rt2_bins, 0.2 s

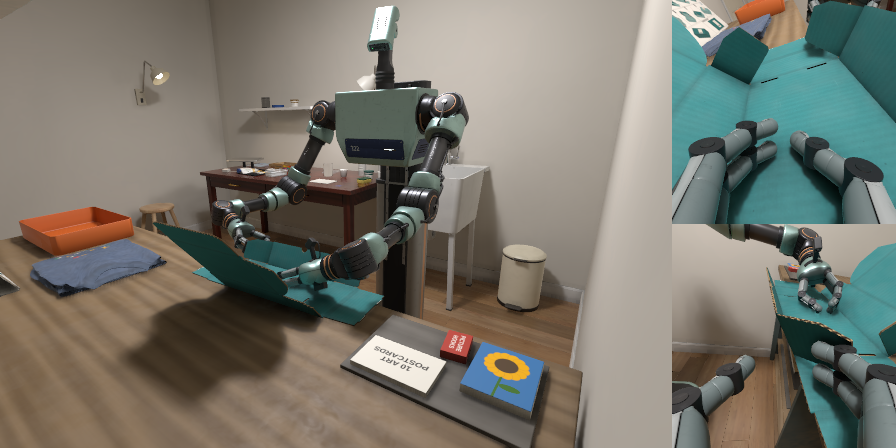R 509 -173 838, 13 94 -30, 97 -6 22, 52, tips 0 -36 146, 12 33 146, -12 34 147. L 624 33 820, 13 -89 -44, -94 3 -33, 11, tips 0 14 145, 12 -14 146, -12 -14 147. Base. Camera 1211 644 1230, -77 -57 -29, -59 80 -2

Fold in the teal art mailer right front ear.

0 137 142 132 130 108 143 137 128 127 128 128 130 128 128 129 128 128 128 128 128 128 128 211 128 128 128 128 128 128 128 128 128 128 128 128
